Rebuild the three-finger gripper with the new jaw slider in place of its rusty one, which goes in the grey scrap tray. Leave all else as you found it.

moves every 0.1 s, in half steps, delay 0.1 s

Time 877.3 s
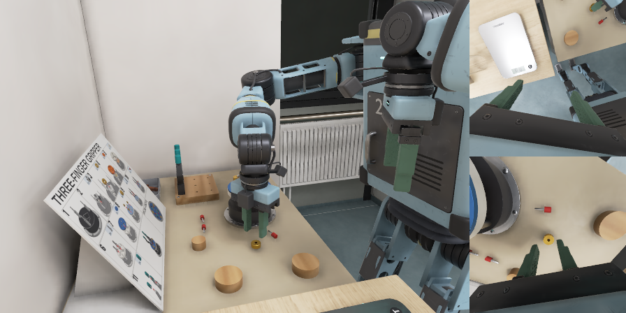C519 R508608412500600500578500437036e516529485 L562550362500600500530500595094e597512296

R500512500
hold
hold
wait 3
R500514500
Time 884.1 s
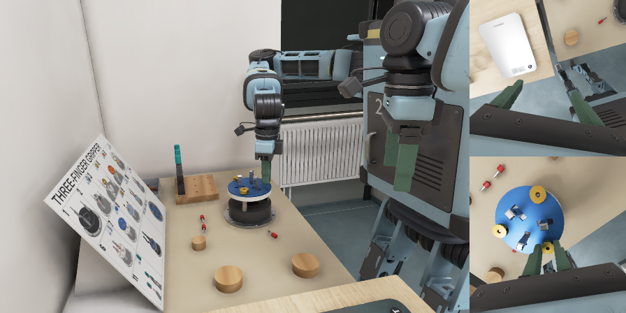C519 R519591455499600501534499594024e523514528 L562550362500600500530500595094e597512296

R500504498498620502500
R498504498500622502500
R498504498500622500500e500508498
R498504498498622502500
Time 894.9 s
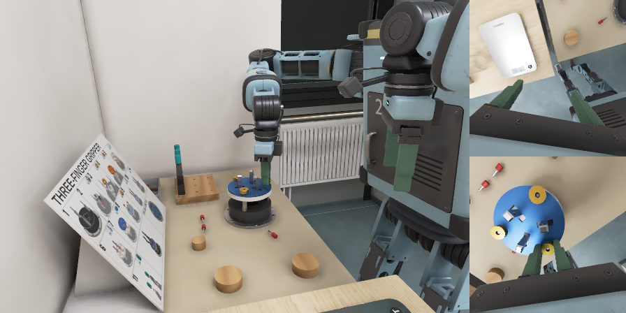C519 R519593455499600500545500590024e523514528 L562550362500600500530500595094e597512296

R500500498500616500500e500504500
R500500498500616500500
R500500498500614502500
R500500498498616502500e502506502
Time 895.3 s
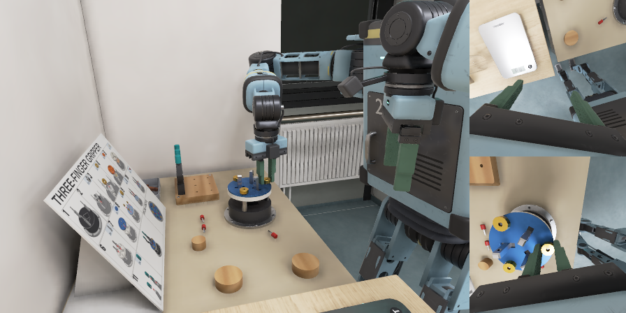C519 R519593455500600501594500535024e523515528 L562550362499600500530500595094e597512296

R500500498498616502500
R498500498500614502500
R498500498500614502500
R498500498500616502500e502506502
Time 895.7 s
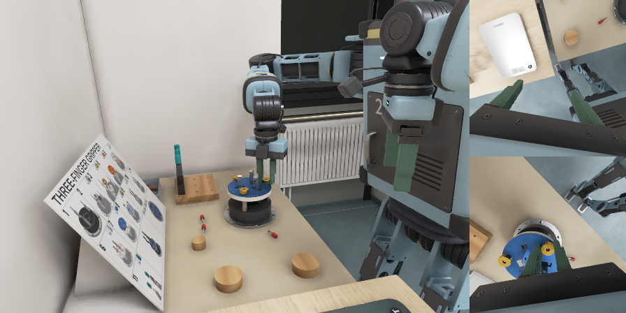C519 R519593455500600501582500442024e523518529 L562550362500600500530500595094e597512296

R498500498500616502500
R498500498500616502500
R498500500500616502500e502506502
R498500500500616502500
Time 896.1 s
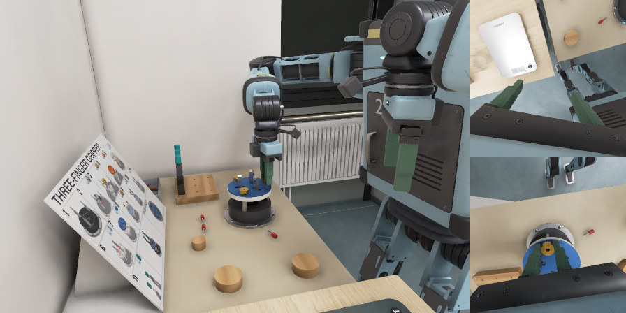C519 R519593455501600501509501400024e524519530 L562550362500600500530500595094e597512296

R498500500500616502500
R498500500500616502500e502506502
R498500500500616500500
R498500500500616500500
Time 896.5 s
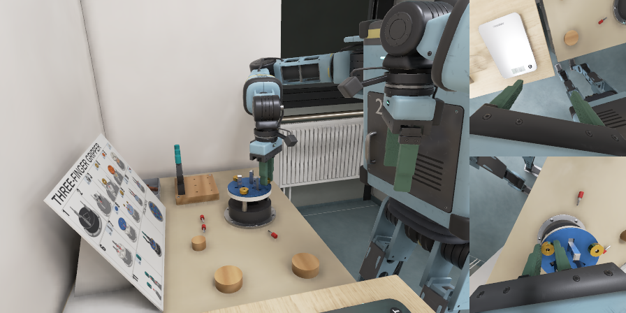C519 R519593454501600500430501429024e524521530 L562550362500600500530500595094e597512296

R498500502500600500514
R498500502500518500507e500496500
R500500500500434500500
R502500498500392500500
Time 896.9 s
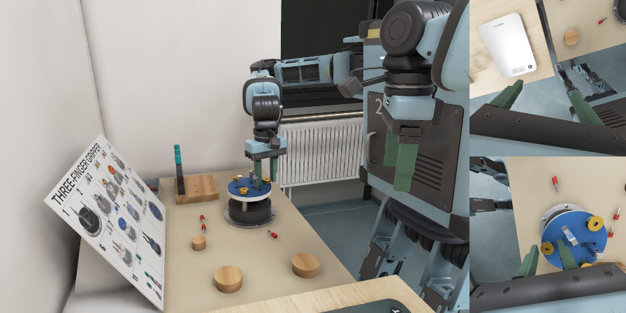C519 R519593455501600500413500450031e525522531 L562550362499600500530500595094e597512296

R502502500500384500500
R500500500500384500500e497488495
R500500500500384500500
R500500500500384500500
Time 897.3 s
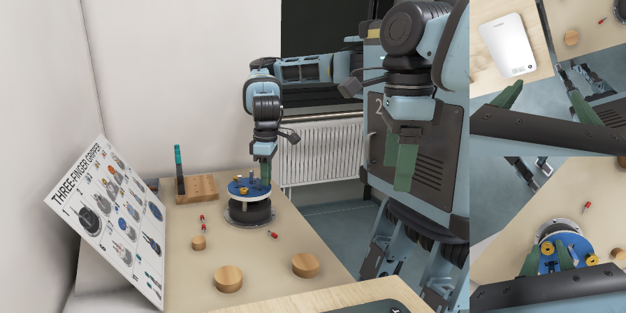C519 R519593455500600500492500400031e524520530 L562550362500600500530500595094e597512296

R500500500500384500500e497490495
R500500500500384500500
R500500500502386500500
R500500500500386500500
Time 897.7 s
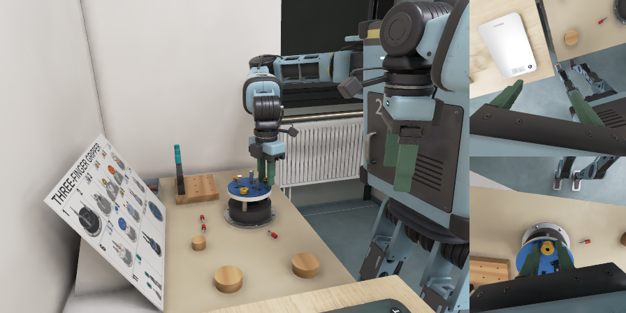C519 R519593455500600501570501429031e523518529 L562550362500600500530500595094e597512296

R500500500500384498500e498488498
R500500502500384498500
R498498500500386500500
R500500500500384500500e498490498
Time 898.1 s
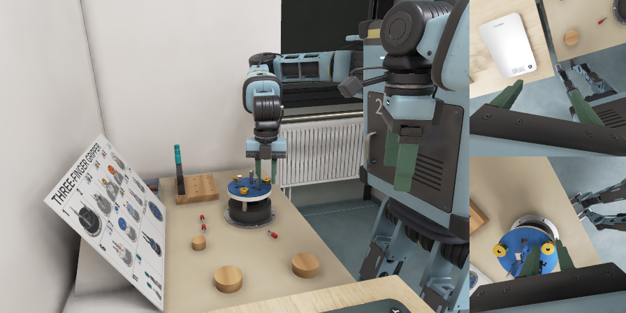C519 R519593455500600501600500508031e523516529 L562550362500600500530500595094e597512296

R500500500500384500500
R500500500500384500500
R500500500500386500500e498490498
R500500500500386500500
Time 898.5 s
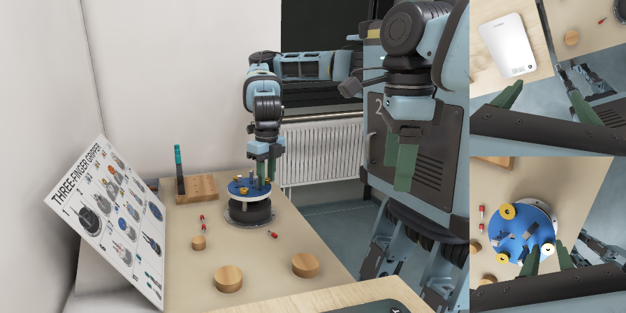C519 R519593455499600500559500581031e523514528 L562550362500600500530500595094e597512296

R500500498500386498500
R500500500500384498500
R500500500500384500500e499488496
R500500500500386500500
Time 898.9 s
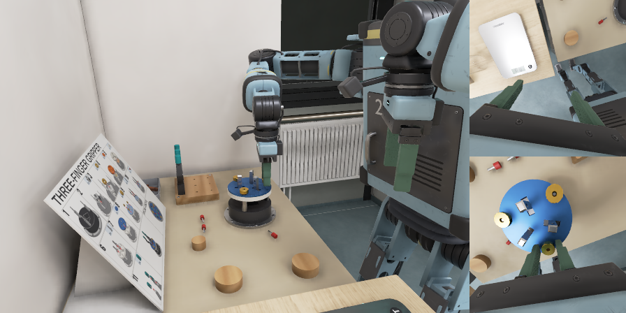C519 R519593455500600500487500599031e523514528 L562550362500600500530500595094e597512296

R500498500500384500500
R500500500500384500500
R500500500500394500500e499490494
R500500500502432500500
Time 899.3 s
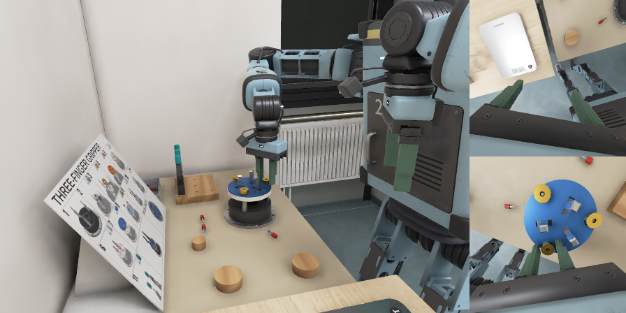C519 R519593455500600499417501556031e523512528 L562550362500600500530500595094e597512296

hold
hold
R500500500
R500500500500508500487
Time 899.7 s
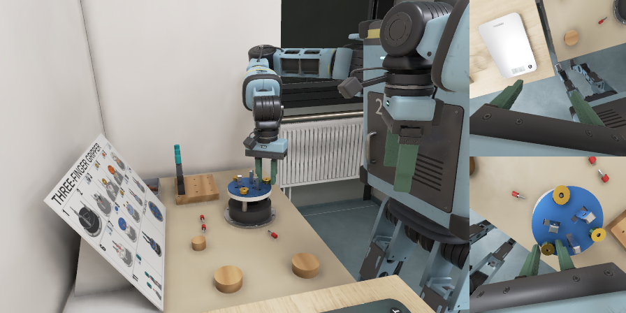C519 R519593455500600500407500538031e523511527 L562550362500600500530500595094e597512296

R500500500500548500500
R500500500500592500500
R500500500498610502500e501506504
R500500500500616502500
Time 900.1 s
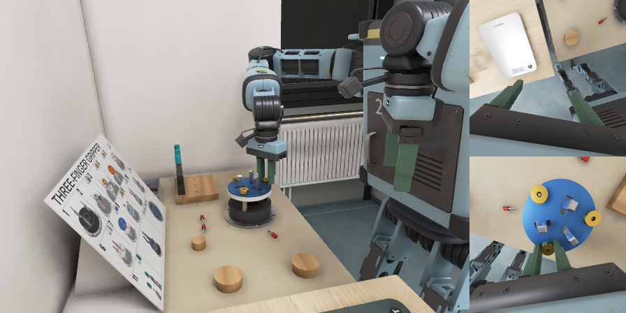C519 R519593455500600500441500581024e523512528 L562550362500600500530500595094e597512296

R500500500500616500500
R500500500500616500500e502506502
R500500500500616500500
R500500498500616502500
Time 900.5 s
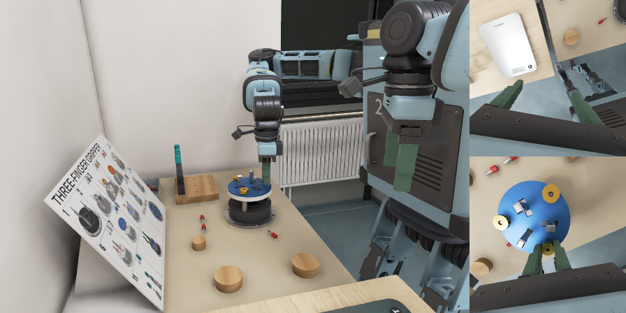C519 R519593455500600501524499597024e523514528 L562550362499600500530500595094e597512296

R500500498500614502500e500506502
R500500498498614502500
R500500498498616502500
R500500498498616502500e502506502
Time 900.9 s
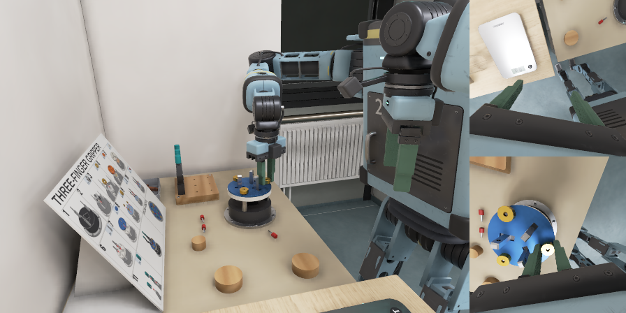C519 R519593455500600501590500545024e523516528 L562550362500600500530500595094e597512296

R500500498498616502500
R500500498500616502500
R498500498500614502500e502508500
R498500498500614502500
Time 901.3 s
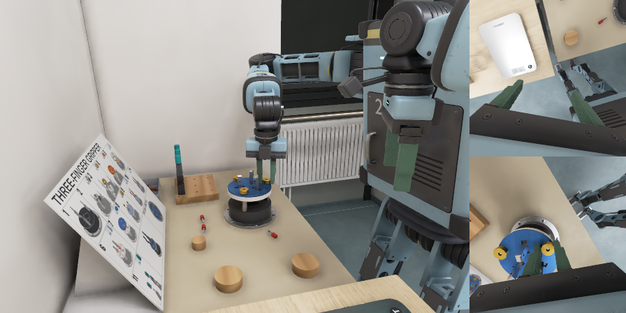C519 R519593455500600501592500461024e523517529 L562550362500600500530500595094e597512296

R498500498500616502500
R498500498500616502500e500508502
R498500500500616502500
R498500500500616502500
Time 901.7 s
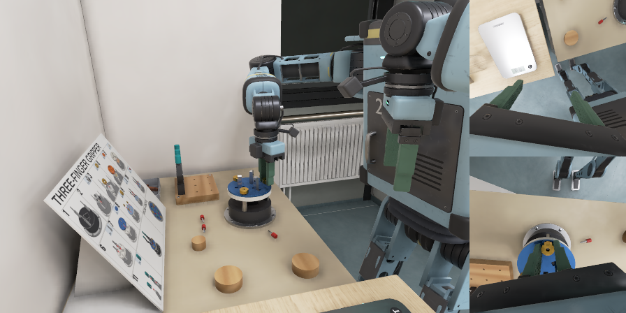C519 R519593455501600501530501405024e524519529 L562551362500600500530500595094e597512296

R498500500500616502500e502506502
R498500500500616502500
R498502500500616502500
R498502500500616502500e502506502
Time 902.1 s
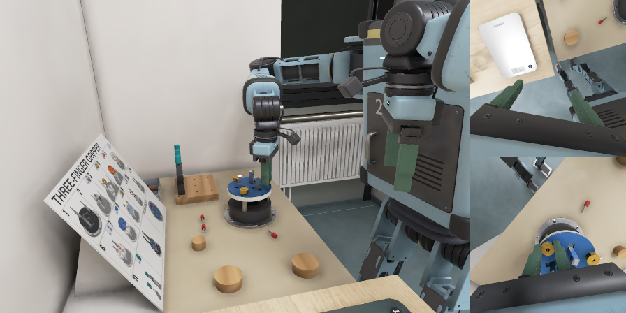C519 R519593455501600500447501415024e524521530 L562550362499600500530500595094e597512296

R498502500500616500500
R498502500500600500514
R498502502500520500507
R500500500500434500500
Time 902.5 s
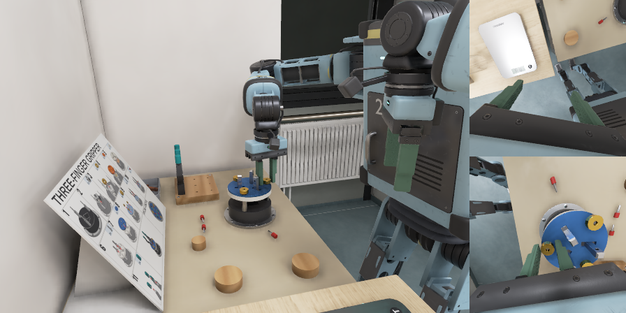C519 R519593455500600500410500457034e524523530 L562550362500600500530500595094e597512296

R500500500500392500500e497486495
R502500500500384500500
R502500500500384498500
R500500500500384498500
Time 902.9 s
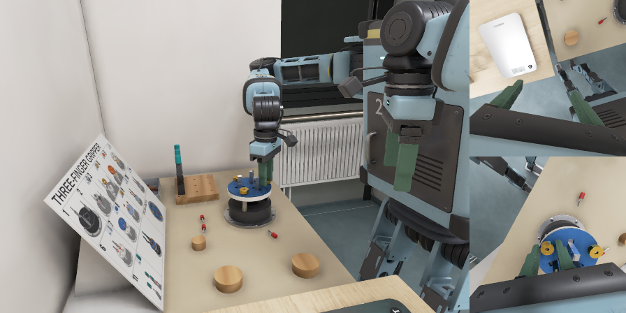C519 R519593455500600500460500408031e524521530 L562550362499600500530500595094e597512296

R498500500500384500500e497488495
R500500500500386500500
R502500500500386500500
R500500500500384500500e498490498
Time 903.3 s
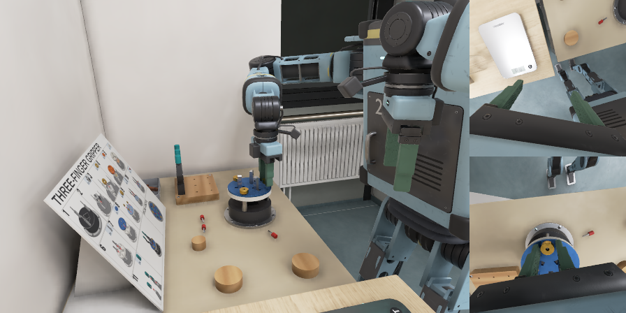C519 R519593455500600501553501415031e524519529 L562550362500600500530500595094e597512296

R498498500500384500500
R500500500500386500500
R500500500500386500500e498490498
R500500500500384500500
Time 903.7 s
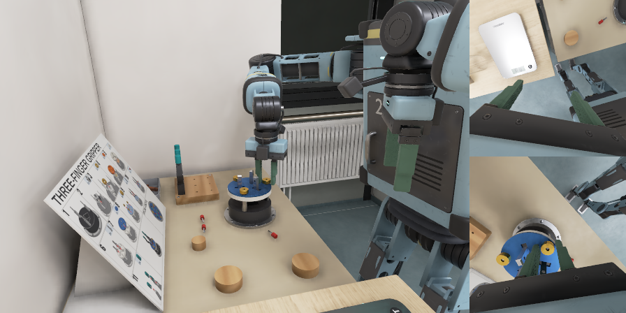C519 R519593455500600501599501486031e523517529 L562550362500600500530500595094e597512296

R500500500500384498500
R500500500500384498500e498490498
R498500500500386500500
R500500500500386500500
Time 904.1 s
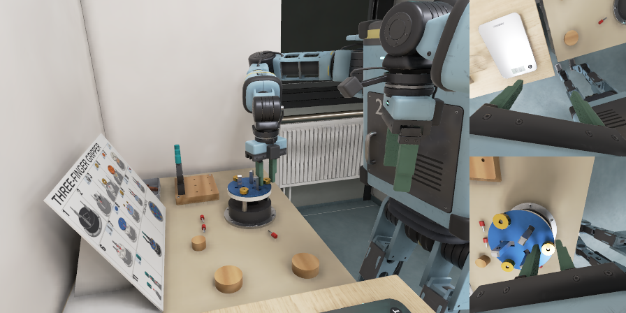C519 R519593455499600500575500566031e523515528 L562550362500600500530500595094e597512296

R500500500500384500500e500490498
R500500500500384500500
R500500500500386500500
R502500500502384498500
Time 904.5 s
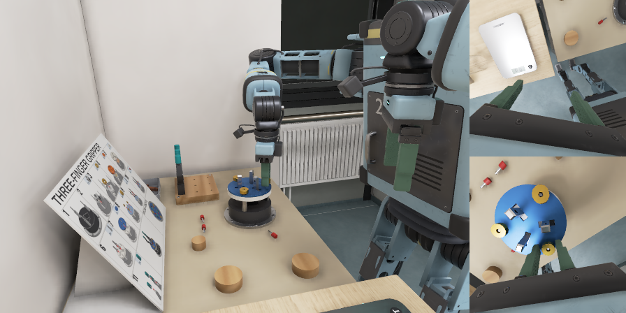C519 R519593455499600500509500600031e523513528 L562550362499600500530500595094e597512296

R500498500502384498500e497488495
R500500498500384500500
R500500500500384500500
R500500500500402500485e498492498
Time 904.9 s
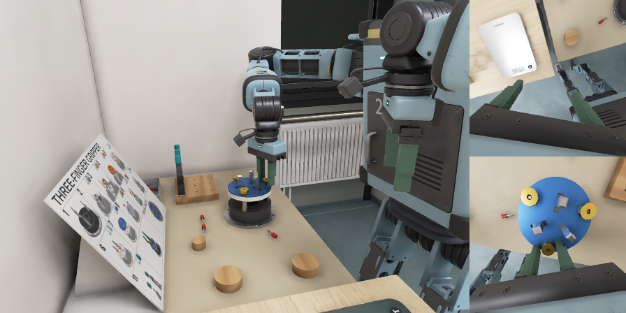C519 R519593455500600500423500563031e523512528 L562550362500600500530500595094e597512296

R500500500500480500500
R500500500500566500500
R500500500500608500500e502506502
R500500500500616500500
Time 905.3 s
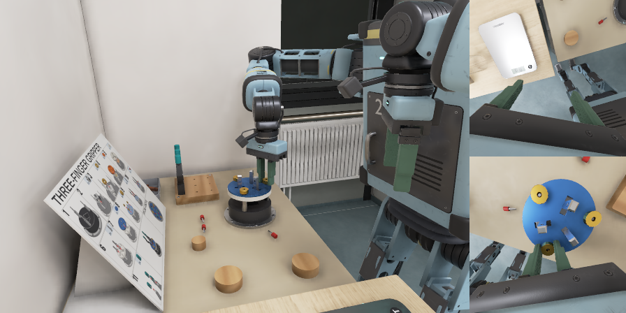C519 R519593455500600500442500581024e523512528 L562550362500600500530500595094e597512296

R500500500500616500500
R500500500500614500500e500506502
R502500500500616500500
R500500498500616502500
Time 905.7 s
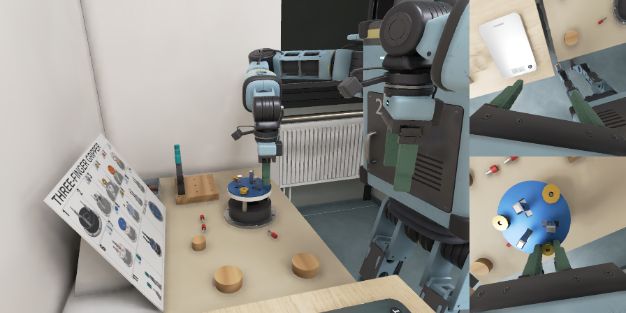C519 R519593455500600500524500597024e523514528 L562551362500600500530500595094e597512296

R500500498500616502500e500506500
R500500498498614500500
R500500498498614502500
R500500498500616502500e500506500
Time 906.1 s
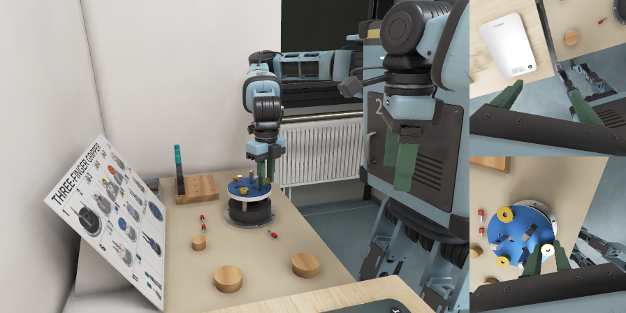C519 R519593455500600501584500554024e523515528 L562550362499600500530500595094e597512296

R500500498500616502500
R500500498500616502500
R498500498500616502500e502508502
R498500498500616502500
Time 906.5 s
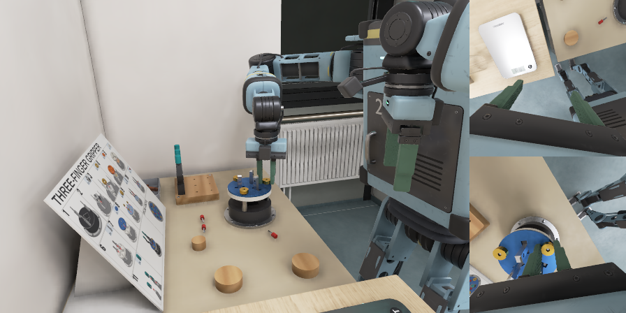C519 R519593455501600501592500461024e523517529 L562550362500600500530500595094e597512296

R498500498500614502500
R498500498500614502500e502506502
R498500498500616502500
R498502500500616502500
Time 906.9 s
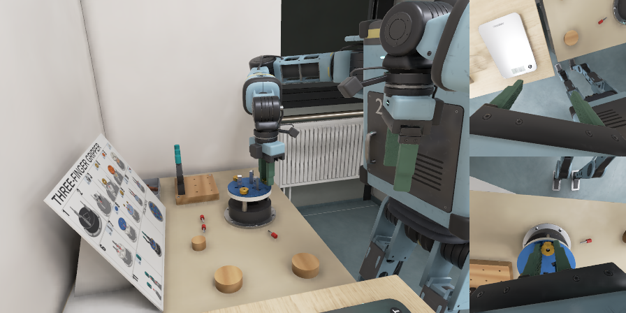C519 R519593455501600501531500405024e524519529 L562550362499600500530500595094e597512296

R498502500500616502500e500508502
R498502500500616502500
R500500500500618500500
R500500500500618500500e502508500
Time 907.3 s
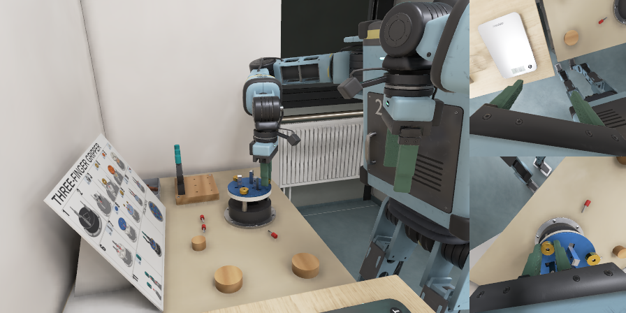C519 R519593455500600500458500409024e524521530 L562551362500600500530500595094e597512296

R500500500500618500500
R500500500500608500500
R500500500500570500500
hold
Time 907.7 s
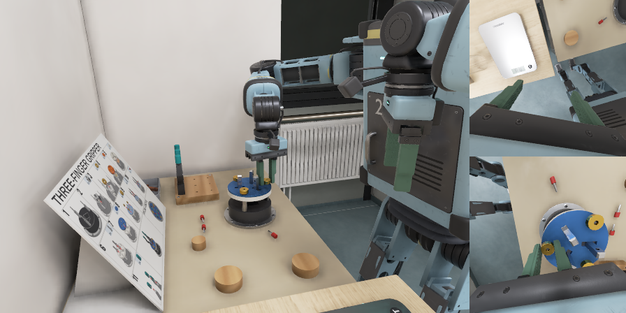C519 R519593455500600500404500470024e525523531 L562550362500600500530500595094e597512296

hold
hold
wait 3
R500502500500462500514
R500502500500424500507e497488495
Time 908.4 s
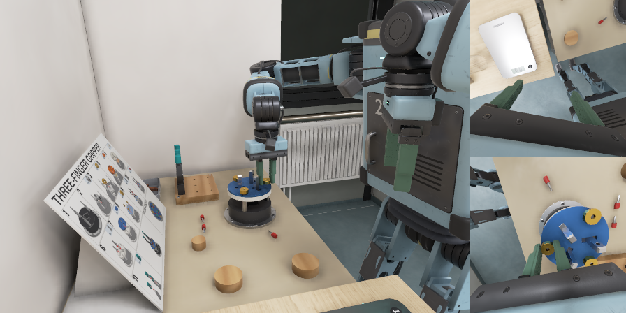C519 R519593455500600500407500462031e525523531 L562550362500600500530500595094e597512296

R500500500500408500500
R498498500500406500500
R500500500500406498500
R500500500500420500485
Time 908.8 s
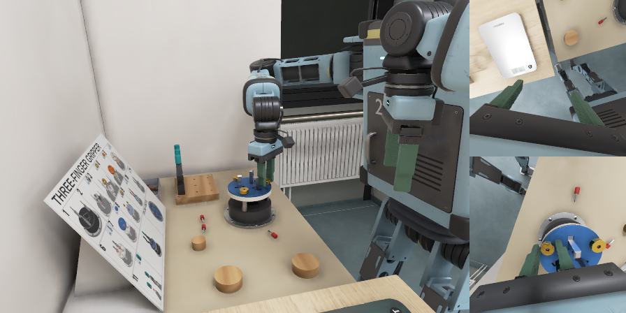C519 R519593455501600500446500416031e524521530 L562550362500600500530500595094e597512296

R500500500500484500500e498494498
R500500500500554500500
R500500500500588500500
R500500500500594500500
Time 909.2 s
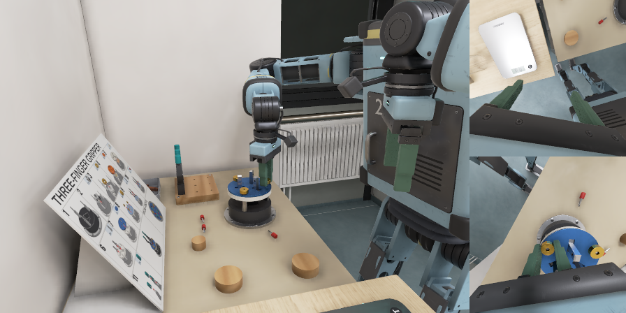C519 R519593455501600500443500418025e524521530 L562550362500600500530500595094e597512296

R500500500500596500500e502504500
R500500500500588500500
R500500500500556500500
R500500500500522500500
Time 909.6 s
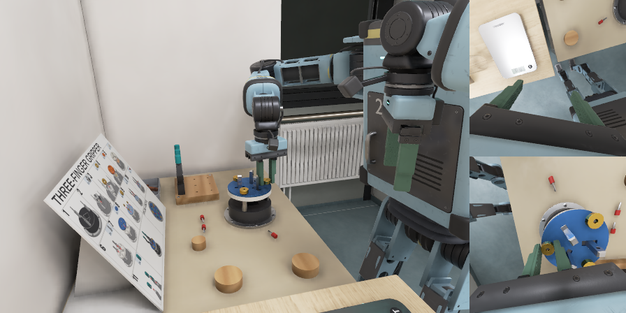C519 R519593455501600500404501471024e525523531 L562550362500600500530500595094e597512296

hold
hold
R500500500500500500514
R500500500500500500509
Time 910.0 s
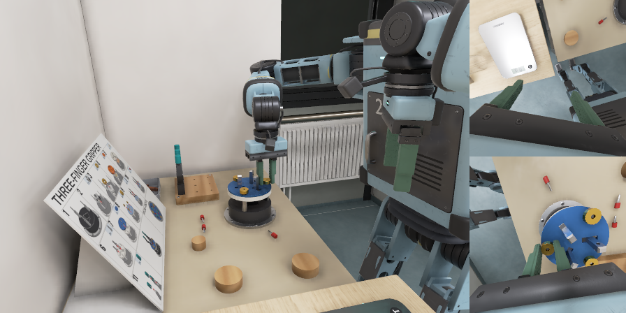C519 R519593455501600500404500473031e525523531 L562550362500600500530500595094e597512296

hold
hold
R500498500
R500486500
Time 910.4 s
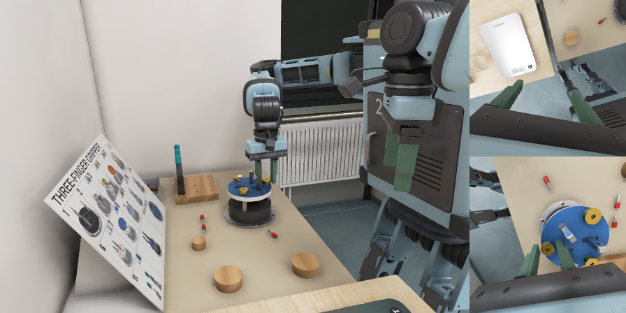C519 R519593455501600500404501473033e525523531 L562550362500600500530500595094e597512296

R498468500500496500500
R498440500500484500500
R496416501500468500500
R491396502500442500500
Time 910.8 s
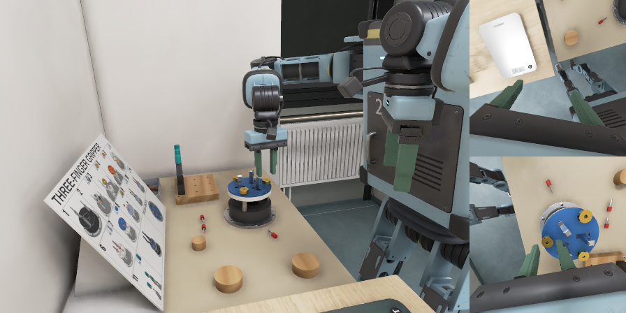C519 R519584455500600500406500465033e525520531 L562550362500600500530500595094e597512296

R485388503500418500500e503444503
R472394508500406500500e503448503
R456412513502406500504e503464503
R436440518502408500500e502482500
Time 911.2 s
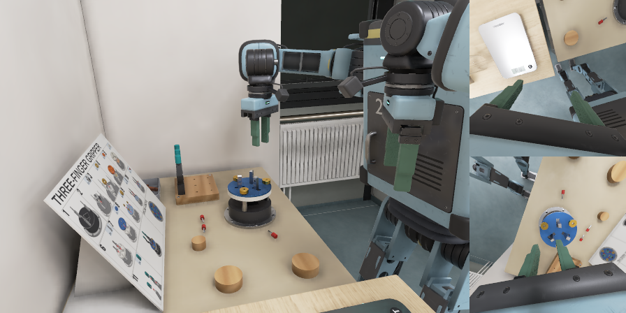C519 R513559456500600500451500413034e526508533 L562551362500600500530500595094e597512296

R423460523500414500500e502490500
R413480529500416498497e498500498
R405492530500418500500e495504493
R401498529500420502500
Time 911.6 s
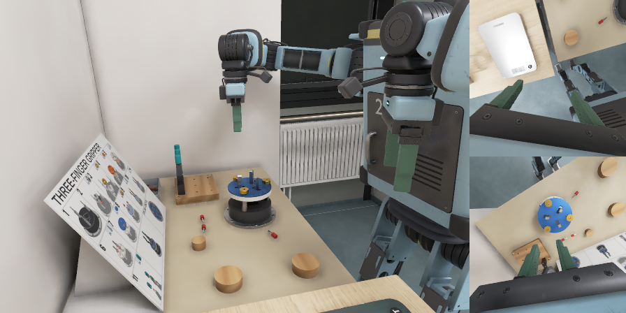C519 R497553461501600500504500400034e526507533 L562551362500600500530500595094e597512296

R401502529500422502500
R403504531500422502500
R405506532502420502500
R407508528502422502500
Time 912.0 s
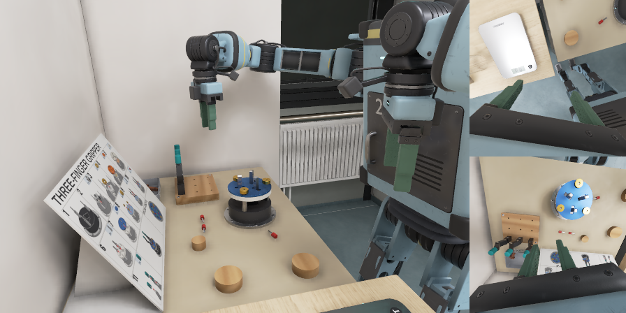C519 R473553469501600500565500424034e523508527 L562550362500600500530500595094e597512296

R414520526500422500500
R425536522500418500500
R436552520502416502500
R451564516502422502500
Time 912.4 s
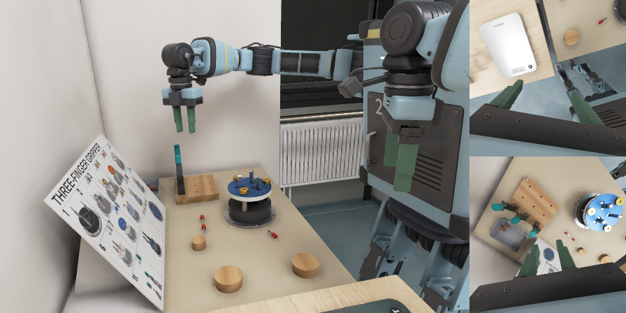C519 R457560473501600500596499474034e519511519 L562550362500600500530500595094e597512296

R467568511500432502500
R480560506500446502500
R489548504500460502500
R494532501500474500500
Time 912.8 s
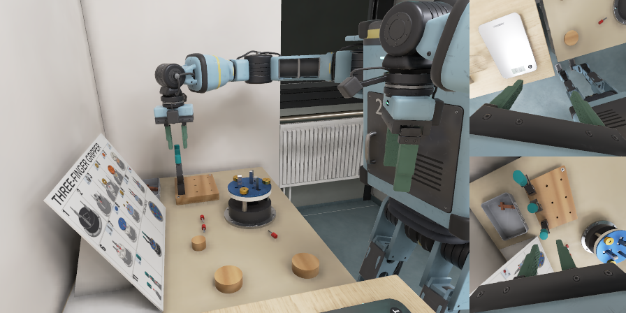C519 R452573475500600500599500515034e518517515 L562550362500600500530500595094e597512296

R498520500502486500500
R498508500
hold
R500500500
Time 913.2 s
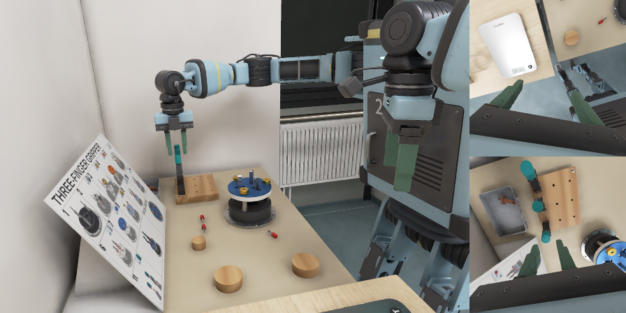C519 R451575475500600501598500521034e518518515 L562550362500600500530500595094e597512296

hold
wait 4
R500514500498498500500
R500530500
R500552500
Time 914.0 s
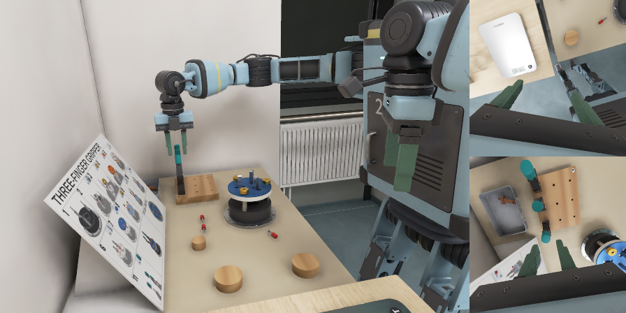C519 R451577475500600500598500522034e518519515 L562550362500600500530500595094e597512296

R498566500
R500568500
R500560500
R500542500
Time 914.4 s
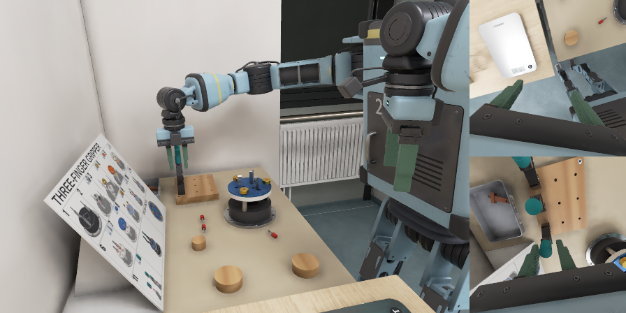C519 R451591475500600500598500522034e518526513 L562550362500600500530500595094e597512296

R500526500500498500466
hold
hold
hold
